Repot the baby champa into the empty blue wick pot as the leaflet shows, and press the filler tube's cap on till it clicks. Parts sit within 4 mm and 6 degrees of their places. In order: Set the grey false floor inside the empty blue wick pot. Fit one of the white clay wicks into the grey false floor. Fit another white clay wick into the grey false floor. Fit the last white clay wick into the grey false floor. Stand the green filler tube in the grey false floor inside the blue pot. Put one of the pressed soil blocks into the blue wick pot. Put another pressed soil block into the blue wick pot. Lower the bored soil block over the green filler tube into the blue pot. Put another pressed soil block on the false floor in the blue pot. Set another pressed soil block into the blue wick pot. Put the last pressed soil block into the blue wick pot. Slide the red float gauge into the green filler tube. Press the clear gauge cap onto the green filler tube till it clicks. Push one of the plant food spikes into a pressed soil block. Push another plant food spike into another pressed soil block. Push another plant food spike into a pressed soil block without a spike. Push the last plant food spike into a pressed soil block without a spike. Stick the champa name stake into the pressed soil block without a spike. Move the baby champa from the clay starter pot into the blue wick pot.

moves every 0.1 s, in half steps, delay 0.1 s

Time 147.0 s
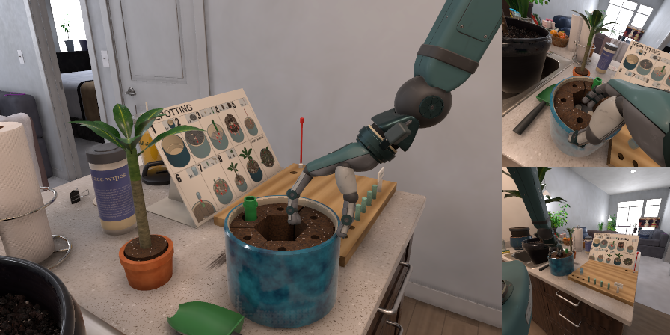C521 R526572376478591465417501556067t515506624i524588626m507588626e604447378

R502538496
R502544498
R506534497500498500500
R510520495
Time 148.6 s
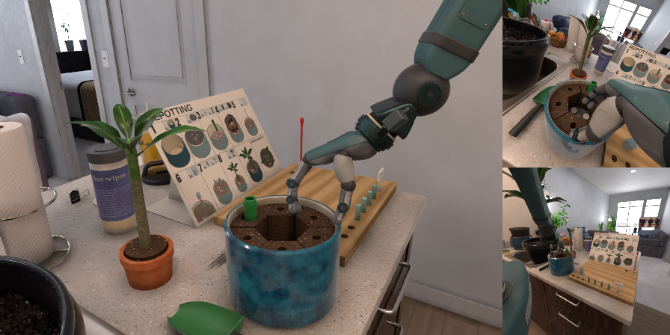C521 R524567381478592468418500557055t515513625i524584625m507582625e608445379

R463488606510510495500t500504500i500495501m500496501
R470488609510510495500t500503501i500495501m500496501
R476490611510508495500t500502501i500495500m500496501
R480490612510508495500t500501500i500498500m500499500
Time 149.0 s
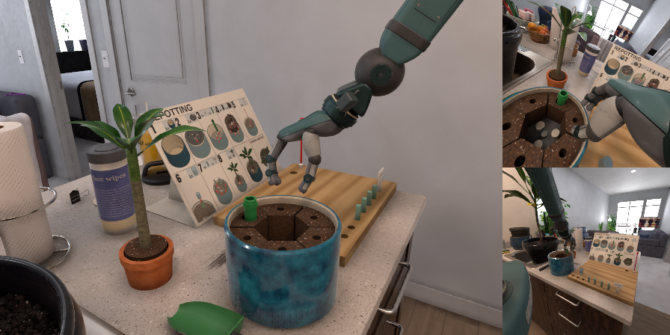C521 R516564403480595476422499562043t515519624i524577626m507577625e605448386

R484492612510508495500t500507499i500496499m500496499
R490492613510508495500t500503499i500498499m500498499
R496492613508508495500t500507498i500496499m500496499
R500490612508508495500t500497500i500500501m500500501
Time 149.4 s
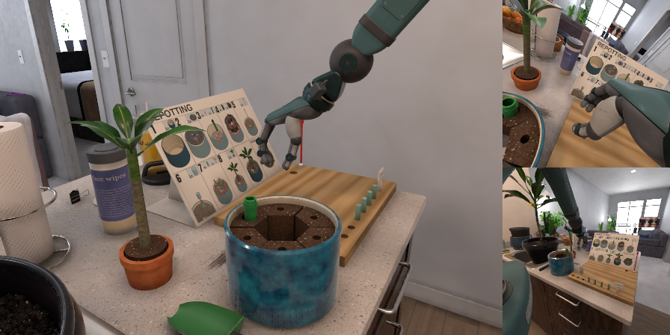C521 R512562428483597483425498567034t516524624i524573625m507573625e603451394

R504490614508508495500i500500501m500500501
R510492614508508495500
R514492613508508495500
R520492613505508493500
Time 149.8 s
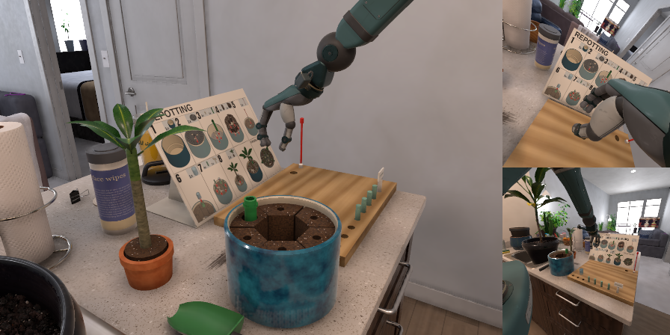C521 R513560452486598489430498571036t515522624i524572626m507572625e602455403

R524492610505508493500
R528492608506508495500
R532494608506506495500
R536492607505506493500
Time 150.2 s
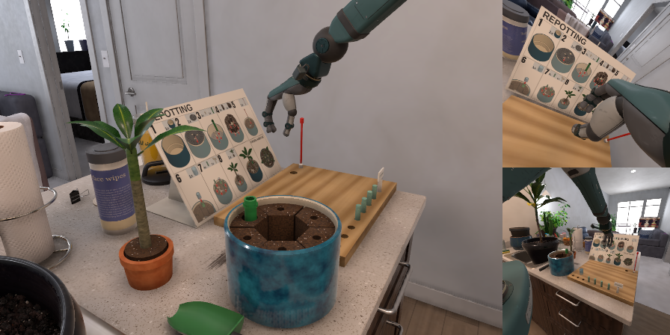C521 R518559476490599493434498575036t515521624i524572626m507572625e602460412

R540492605505506493500
R543494603505506493500
R547494602503508494500
R549496600503508494500
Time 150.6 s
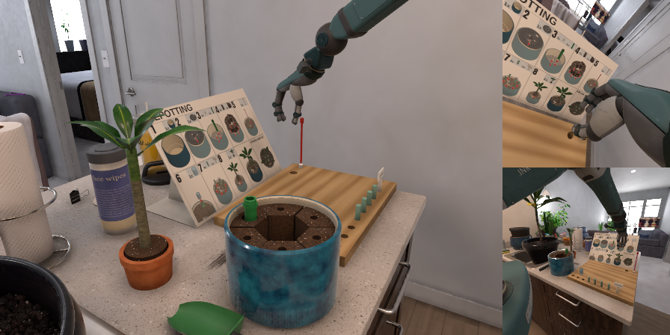C521 R526557499495600497438499578036t515521624i524572626m507572625e604466422

R550498592504506496500
R543502572504504496500
R530506547504502498500
R516506525502502498500
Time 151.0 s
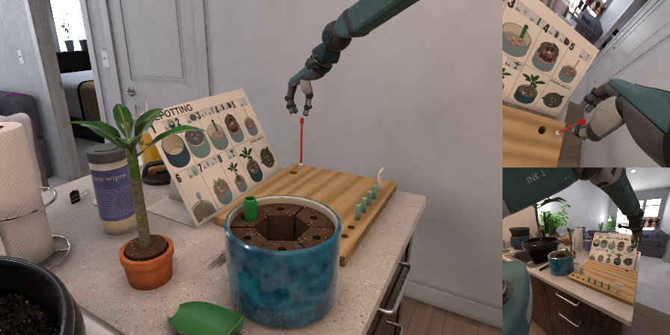C521 R537557518499600499441500581036t515521624i524572626m507572625e606473431

hold
hold
hold
R502512500t500504501i500494500m500495500
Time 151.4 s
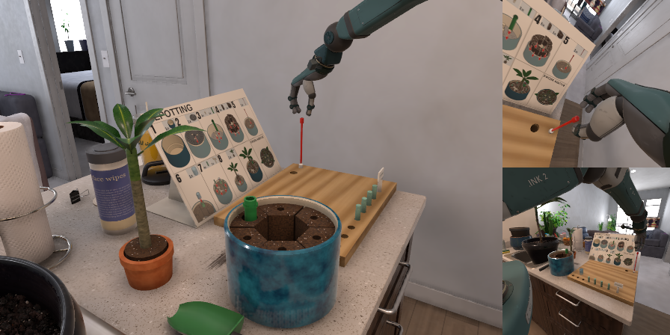C521 R539558521500600500442500581036t515521624i524572626m507572625e607474432

R500524500
R498530502t500505500i500494500m500494500
R498528500t500506500i500494500m500494500
R500516500t499506500i500494500m500494500
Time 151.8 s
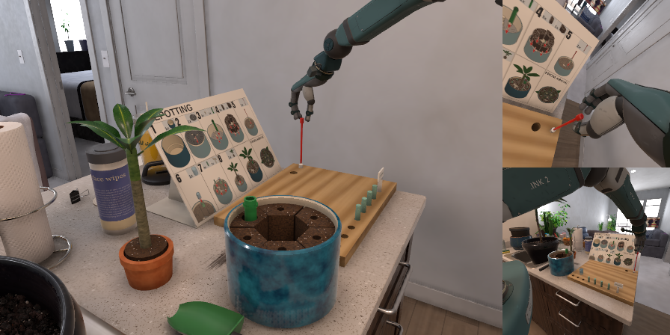C521 R539563521500600500442500581025t516526625i524566626m507566626e606476433

Rt499505500i500494500m500494500
Rt500505500i500493500m500494500
Rt500506500m500495500
Rt500506500
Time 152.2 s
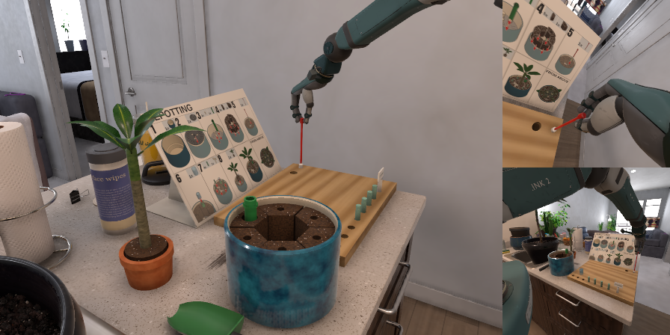C521 R539564521500600500442500581011t515533625i524557626m507558626e606477434

Rt500503499i500498499m500498499
Rt501506497i499495498m500496498
hold
Rt500507498m499496498
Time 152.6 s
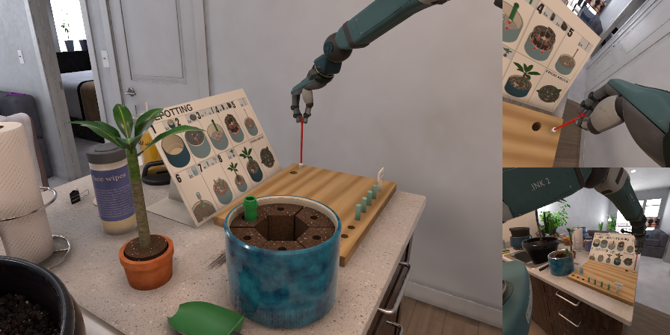C521 R539564521500600500442500581005t515536624i524555625m507556625e606477434

Rt500508498i499496499
R500498500
R500484500m500496499
R498468496
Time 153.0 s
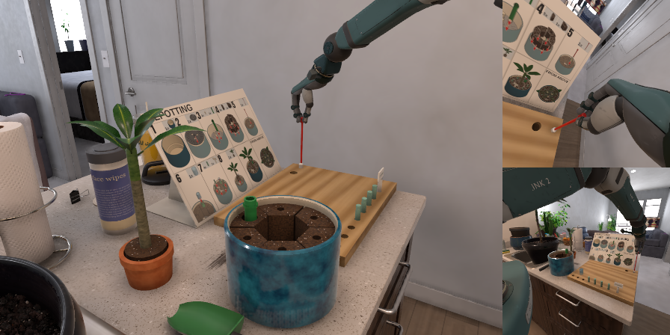C521 R539564521500600500442500581004t515536624i524554625m506556625e606477434

R486456481500496500500
R471454462500492500500m500496498
R457460444500490500500t501507498
R450468430500488500500t501506498m500497498
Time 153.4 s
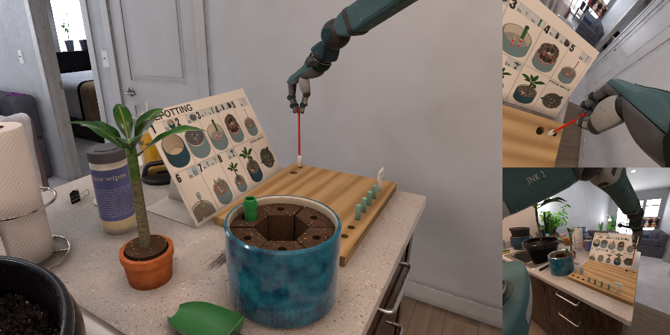C521 R534555515500600500439500579004t515536624i524554625m506556625e606472430

R449472426500486500500
R449474424500486500500i499497499
R451474420500486500500t500507498
R452474418500486500500t500508498i499496499m500496499
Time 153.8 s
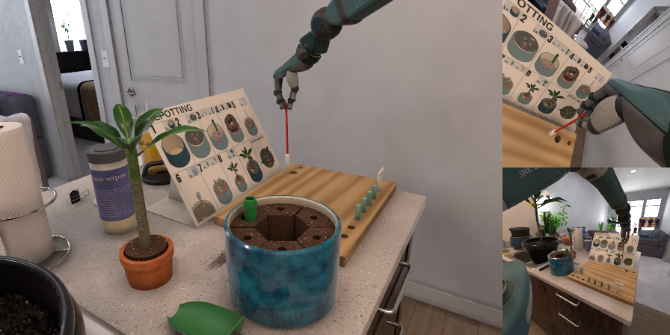C521 R523548500500600500431499572004t515536624i524554625m506556625e603466422

R454476418500486500500
R456478418498486500500
R458476415498486498500t501506498
R462476413500484500500t500505499i500497499m499497499
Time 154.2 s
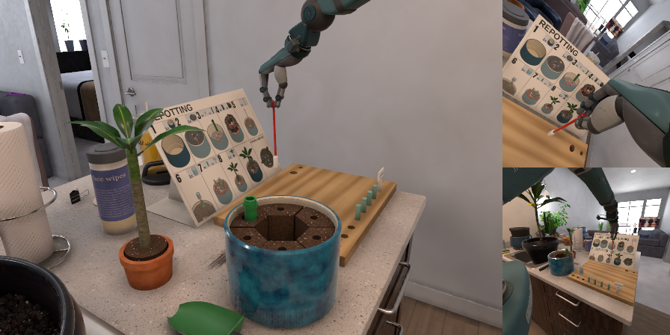C521 R513543482500600500423500564004t515536624i524554626m507556626e602461414

R466476413500484500500t500504499i500498499
R468474413500486500500t500503499i500499499m500498499
R470476410498486500500t500502499m500499499
R472476410498486500500
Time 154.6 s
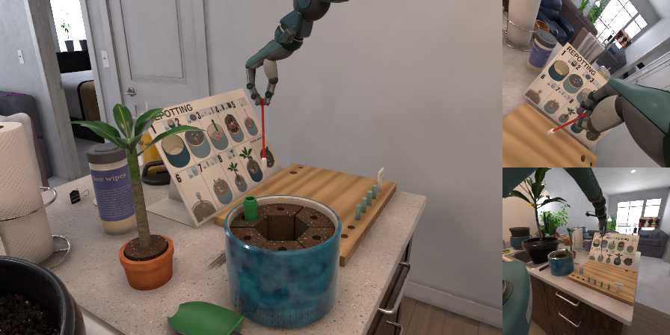C521 R506538463500600500416499555005t515535624i524554625m506556626e602456406

R476474410500484500500t500504499m500498499
R480476409500484500500t501508498i499497499m500496498
R482474407500484500500i499496499
R484474407498484498500t501508498m500495498
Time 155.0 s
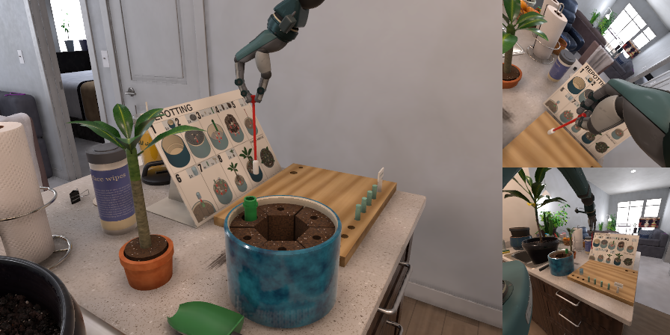C521 R501533444500600501411499545004t515536624i524554625m506556625e603452398

R486474407498486500500
R490476407498484500500t500507498m500496498
R494476406500484500500t500506498i499497499
R496474406500484500500t500505499m500497499
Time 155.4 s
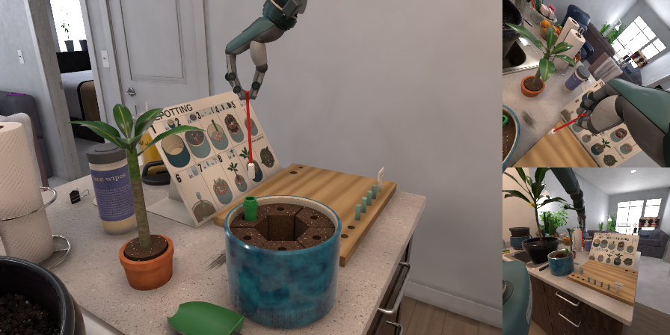C521 R498527424500600500406500534004t515536624i524554625m507556625e606448390

R500474406500484500500t500504499i499498499
R504476405500484500500
R506478409498484500500t500504499m499498499
R507484417498486498500t500503499i500499500
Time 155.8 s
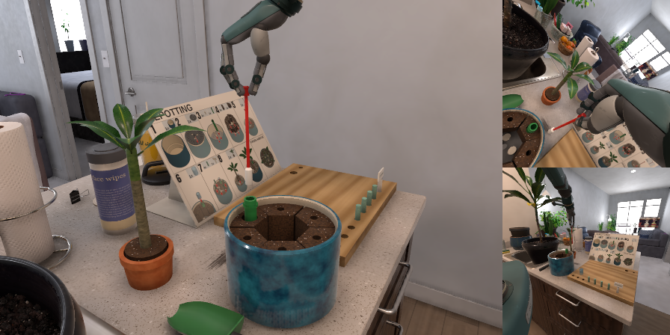C521 R498522404500600501402499522005t515536624i524554625m507556625e610445383

R505500441498490498500
R501512470m500498499
R501512488500498500500i499498499
hold
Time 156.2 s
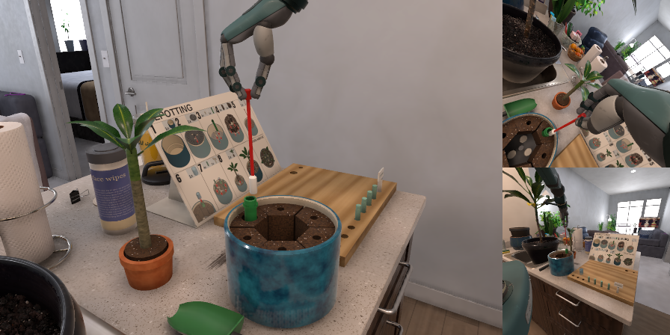C521 R499522394500600500401500516005t515535624i524554626m506556625e612443380

hold
R500498498t500505499
Rt500506498i500497499
Rm500497498
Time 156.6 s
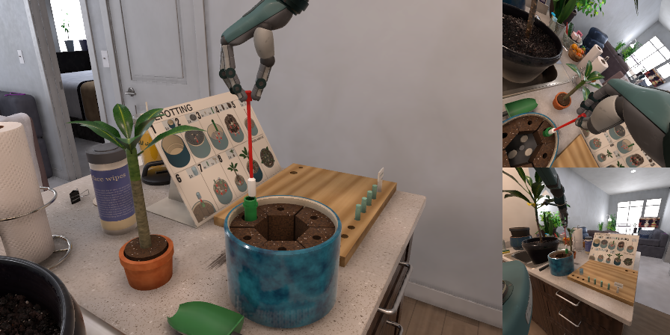C521 R499522394500600500401500516005t515536624i524554625m506556625e612443380

R498500500i499497499
R494500499
R494500499t500507498i499496499m500496499
Rt501508498
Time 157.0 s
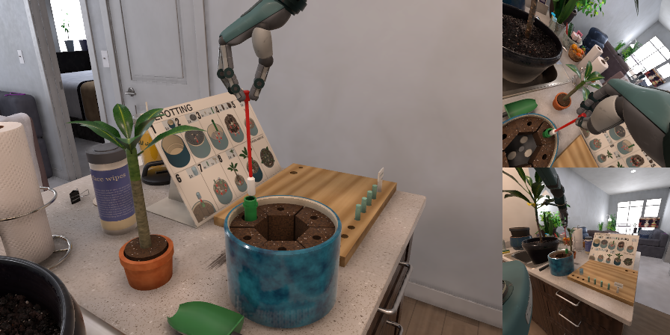C521 R498522393500600500401500515004t515536624i524554625m506556625e611444380

hold
Rt500507498
Rt500505498m500497498
Rt500503499i499498499m500498499
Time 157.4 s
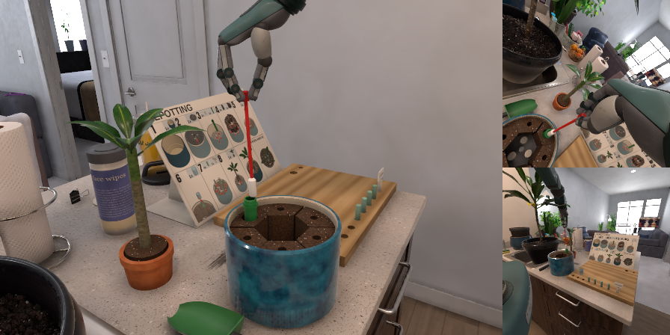C521 R498522393500600500401500515004t515536624i524553625m506556625e611444380

Ri499499499
Rt500505499
Rt500506498i499497499m500497498
Rt500507498m500496498
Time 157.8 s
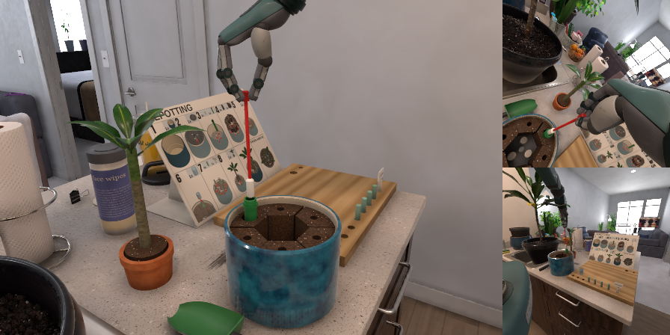C521 R498522393500600500401500515005t515536624i524554625m507556625e611444380

Ri499496499
Rt501508498
hold
Rt500507498
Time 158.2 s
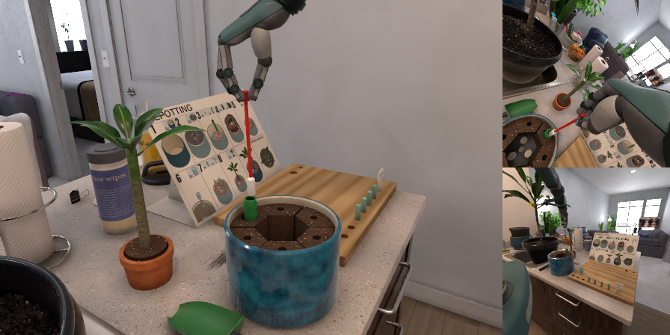C521 R498522393500600500401500515004t515536624i524554625m507556625e611444380

hold
Rt500505499i499497499m499497499
hold
Rt500504499
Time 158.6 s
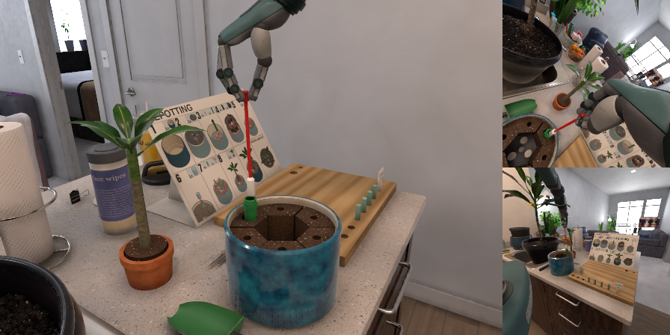C521 R498522393500600500401500515005t515536624i524554625m506556625e611444380

Ri500498499m500498499
Rt500503499
hold
Ri500499500
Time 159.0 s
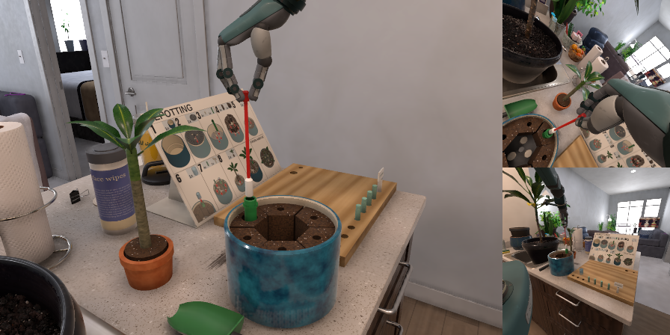C521 R498522393500600500401500515005t515535624i524554625m506556625e611444380

Rt500504499
Ri499498499
hold
hold
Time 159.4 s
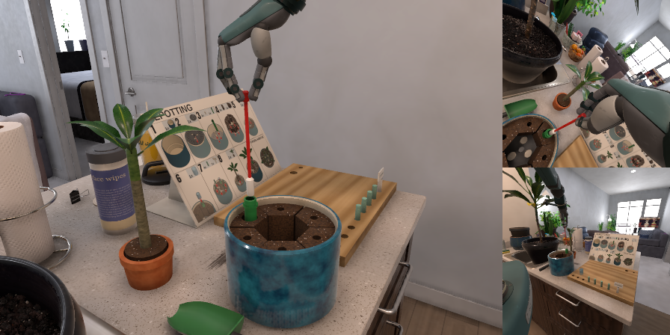C521 R498522393500600500401500515005t515535624i524554625m506556625e611444380

Rt500505499
Rt500506498m500497499
Ri499497499
hold
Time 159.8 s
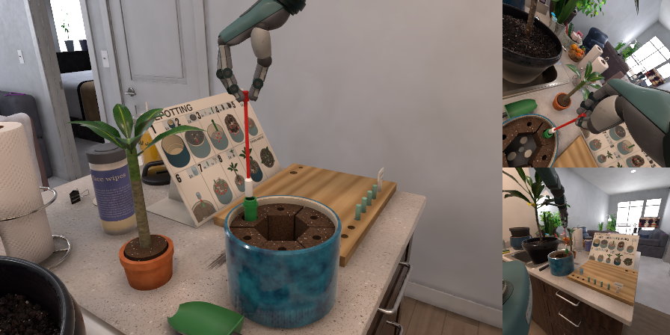C521 R498522393500600500401500515004t515536624i524554625m506556625e611444380

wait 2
Rt501506498m500496498
Rt501507498
hold
Ri499496499
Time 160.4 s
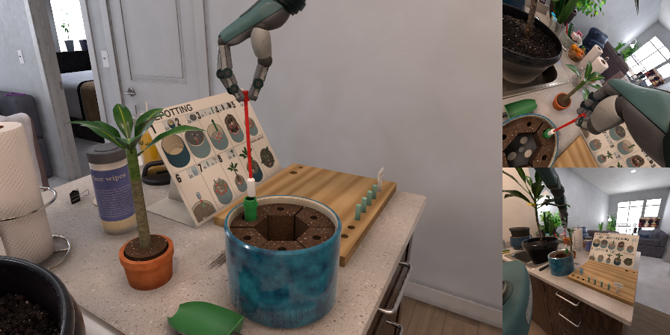C521 R498522393500600500401500515004t515536624i524554625m507555625e611444380

hold
hold
hold
hold
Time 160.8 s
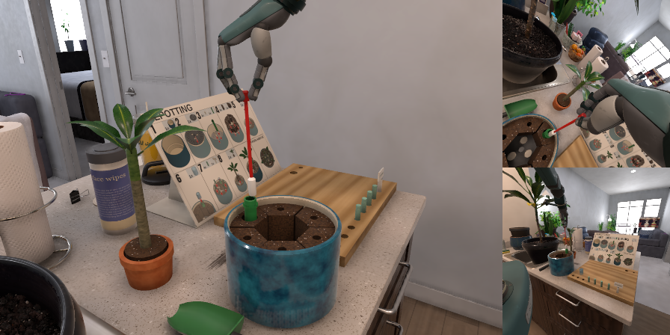C521 R498522393500600500401500515004t515536624i524554625m507555625e611444380

Rt500506499i500497499
hold
Rt500505499m500497499
Rt500504498i499498499m500498499
Rt500503499i499499499
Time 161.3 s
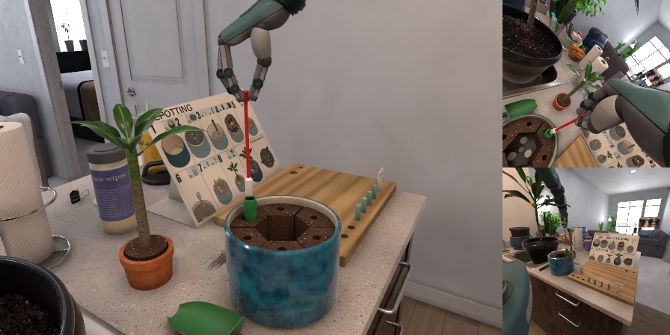C521 R498522393500600500401500515004t515536625i524554625m507556625e611444380

Rt500502499i499499500m500499499
R502502498t500504499m499498499
R502506498t500507498i499497499m499497499
R502510498
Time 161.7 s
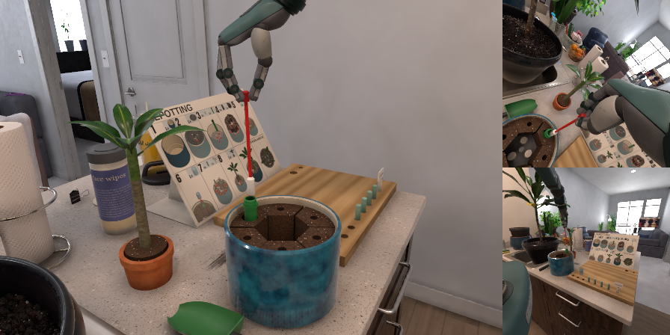C521 R498522393500600500401500515005t515535624i524554626m507556625e611444380

R502512500500500500500
R502508500
hold
Ri500497499m500496498
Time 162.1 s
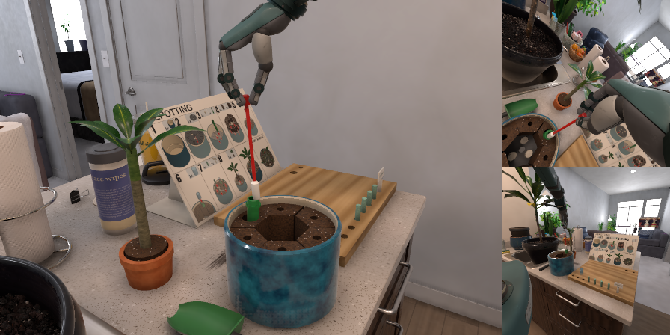C521 R499524393500600500401500515004t515536624i523554625m506556625e611444380

hold
R500504500i499496499
R500498500
R500488500i499497499
R500488500
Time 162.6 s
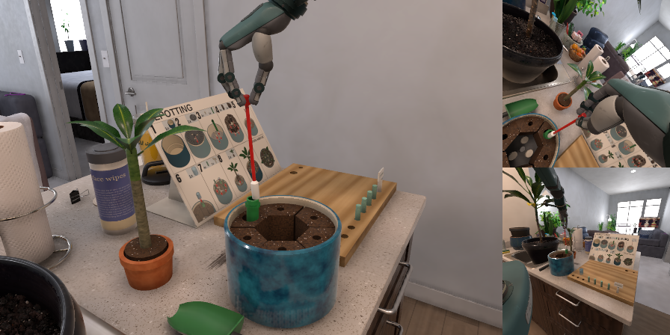C521 R499524393500600500401500515004t515536624i524554626m506555625e611444380

hold
Rt500505499m500497499
R500498500
hold
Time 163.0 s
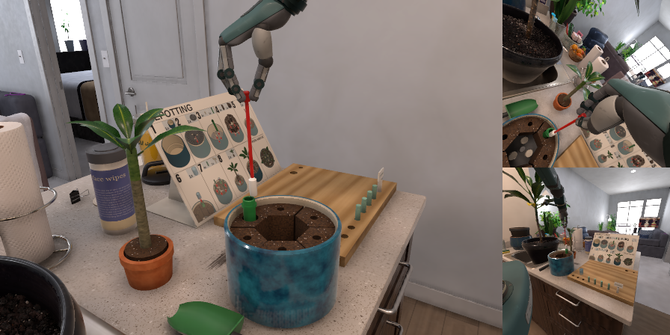C521 R499522393500600500401500515004t515536624i524553625m506555625e611444380

Rt500504499i500498499m500498499
hold
Rt500503499i500499499
Ri499499500m500499499
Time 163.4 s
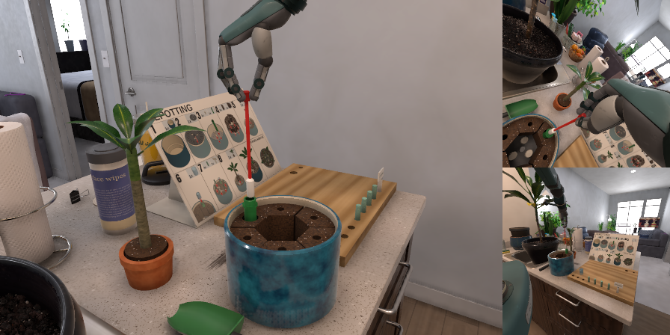C521 R499522393500600500401500515004t515536624i524553625m506556625e611444380

hold
Rt500504499i499498499m500498499
Rt500505499i499497499m500497499
hold
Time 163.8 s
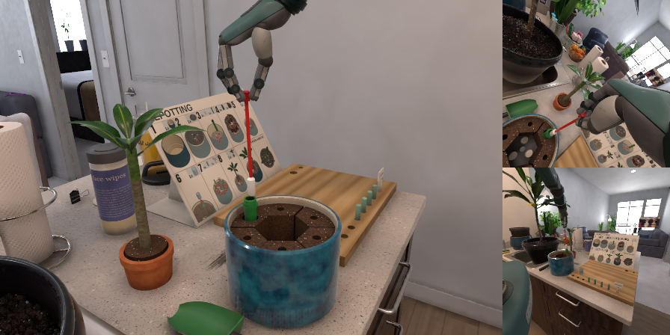C521 R499522393500600500401500515005t515536624i524554625m506556625e611444380

Rt501506498i499497499
Rt500505498
Rt500504499
hold
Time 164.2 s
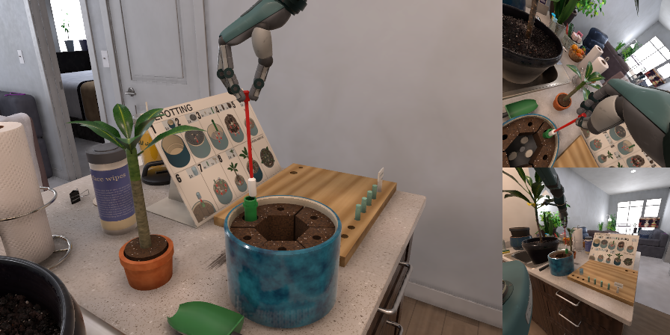C521 R499522393500600500401500515004t515536624i523554625m506556625e611444380

Rt501506499m500497499
Rt501506498
Rt500505498
Rt500503499i500498499m500498499
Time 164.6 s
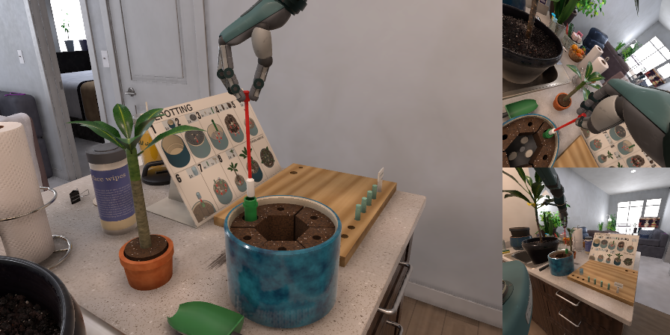C521 R499522393500600500401500515004t515536624i523554625m506556625e611444380

hold
Rt500506498i500497499m500497498
Rt501507498i499497499m500497499
hold
